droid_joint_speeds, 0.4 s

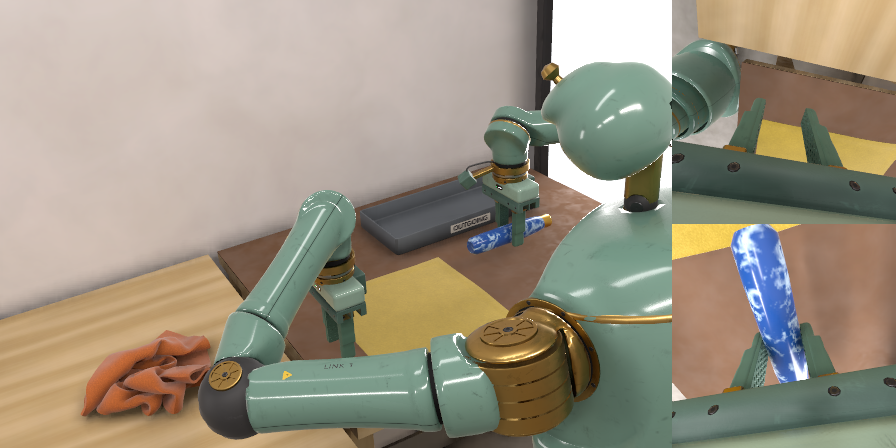R joints 107 53 -94 103 -122 109 -61, 514 -270 920, -1 -1 -100, 97 -24 0, 35. L joints 90 45 -65 117 140 -137 16, 459 198 954, 1 -1 -100, 97 -25 1, 40. Torso joints 238. Base. Camera -314 771 1653, 71 -54 -46, -64 -76 -10

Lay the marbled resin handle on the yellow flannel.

[0.04, -0.38, 0.11, 0.11, 0.03, 0.13, 0.42, 0.78, 0.00, 0.00, 0.00, 0.00, 0.00, 0.00, 0.00, 0.64, 0.000, 0.000, 0.000, 0.000]
